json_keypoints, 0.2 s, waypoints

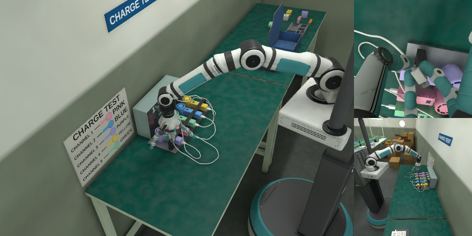R 576 468 107, -6 4 -100, 84 -54 -7, 14, tips 0 -11 141, 107 -35 134, 14 9 144, -14 10 145, -106 -34 135. Base. Camera -248 1257 1218, 53 -54 -65, -75 -65 -7
{"arm": {"points": [583.1, 463.5, 226.5, 562.1, 477.2, 107.9, 590.6, 459.0, 105.6], "thumb": [0.0, -11.0, 141.4], "index": [106.8, -34.6, 134.2], "middle": [14.0, 9.5, 144.5], "ring": [-13.8, 9.8, 144.9], "little": [-105.8, -34.3, 135.1]}, "base": [0.0, 0.0, 0.000]}

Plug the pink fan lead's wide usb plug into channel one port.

{"arm": {"points": [583.7, 463.8, 226.1, 556.7, 481.3, 108.0, 597.1, 455.4, 104.7], "thumb": [0.0, -25.0, 149.4], "index": [112.1, -36.1, 129.8], "middle": [13.8, 16.2, 147.3], "ring": [-13.4, 16.3, 147.5], "little": [-112.5, -36.8, 128.6]}}
